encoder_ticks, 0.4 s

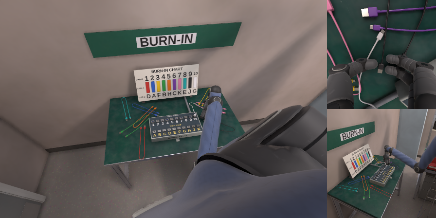R joints 10 8 52 89 -9 -102 -156, 515 -737 3, 1 3 -100, -37 93 3, 19, tips 0 -21 158, 15 20 160, -15 20 160. Torso joints 940. Base. Head -35 50. Camera 117 -52 951, 52 -36 -77, -57 -82 0
2163,2135,2643,3063,1949,882,273,19,0,-21,158,15,20,160,-15,20,160,940,0,0,2048,1651,2618

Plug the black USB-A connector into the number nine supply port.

2160,2139,2636,3061,1950,884,278,7,0,-15,158,15,13,160,-15,14,160,940,0,0,2048,1652,2617
